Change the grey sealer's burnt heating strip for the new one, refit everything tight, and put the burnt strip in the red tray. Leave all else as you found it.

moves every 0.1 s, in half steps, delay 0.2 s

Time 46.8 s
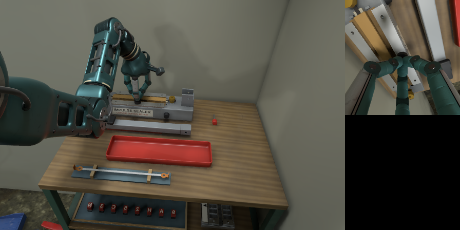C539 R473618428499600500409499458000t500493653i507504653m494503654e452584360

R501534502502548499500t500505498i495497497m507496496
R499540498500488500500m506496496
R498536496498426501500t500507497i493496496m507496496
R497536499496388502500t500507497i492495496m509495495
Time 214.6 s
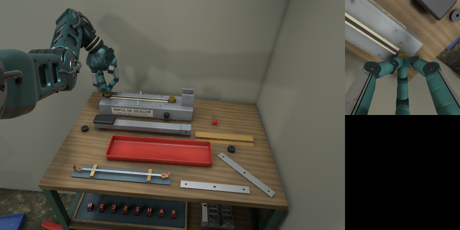C539 R443619439501600501400501495000t500493653i506503653m493504652e436565372

R499538498496386500500i490494496
R499538498496376500500
R501538497496374500500
R502532499497384499500i490494495
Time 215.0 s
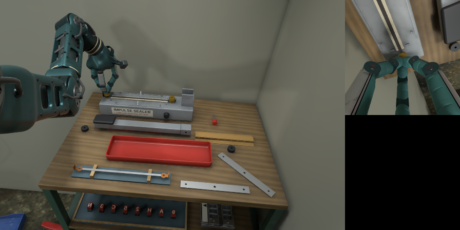C539 R443619439500600501425501434000t500493653i505503653m493504653e438576365

R502512499498428501500i491495495
R502494499498482501500
R502490499498548501500
R500492500500596500500
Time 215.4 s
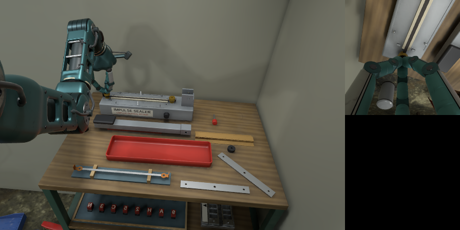C539 R443618438500600500478500402000t500492653i505503653m493504653e443584360

R499496498502618499500
R498498501502622499500
R499500503502622499500
R500500504501612497500
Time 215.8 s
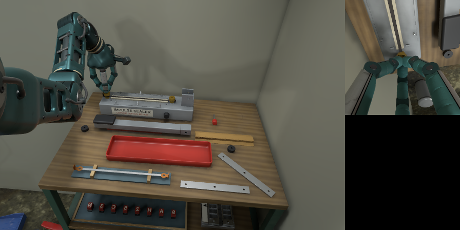C539 R443617438500600499422499437000t500492653i506503653m493504653e439579364

R501498502501570497500
Rt500505497i494496496m505497497
hold
Rt500504497
